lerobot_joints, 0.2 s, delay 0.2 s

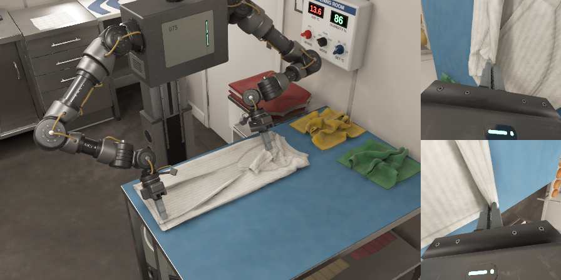R joints 31 59 -83 118 -4 -61 4, 423 -330 856, 57 -4 -82, 82 -6 57, 5. L joints 36 41 -85 129 -42 -84 35, 373 187 889, 58 -5 -82, -81 6 -58, 3. Torso joints 873. Base. Camera 1455 -795 1959, -68 45 -58, 57 82 -4
{"right_j1.pos": 31.1, "right_j2.pos": 59.3, "right_j3.pos": -83.5, "right_j4.pos": 118.3, "right_j5.pos": -4.3, "right_j6.pos": -61.2, "right_j7.pos": 3.7, "right_grip.pos": 4, "left_j1.pos": 36.2, "left_j2.pos": 41.4, "left_j3.pos": -85.2, "left_j4.pos": 129.1, "left_j5.pos": -42.3, "left_j6.pos": -83.6, "left_j7.pos": 35.4, "left_grip.pos": 3, "t1.pos": 872.7, "forward.pos": 0.0, "left.pos": 0.0, "turn_left.pos": 0.0}

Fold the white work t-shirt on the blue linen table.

{"right_j1.pos": 28.3, "right_j2.pos": 58.8, "right_j3.pos": -86.8, "right_j4.pos": 117.8, "right_j5.pos": 12.6, "right_j6.pos": -60.5, "right_j7.pos": -9.0, "right_grip.pos": 6, "left_j1.pos": 53.7, "left_j2.pos": 30.3, "left_j3.pos": -114.2, "left_j4.pos": 125.2, "left_j5.pos": -63.0, "left_j6.pos": -87.6, "left_j7.pos": 80.5, "left_grip.pos": 1, "t1.pos": 870.5, "forward.pos": 0.0, "left.pos": 0.0, "turn_left.pos": 0.0}
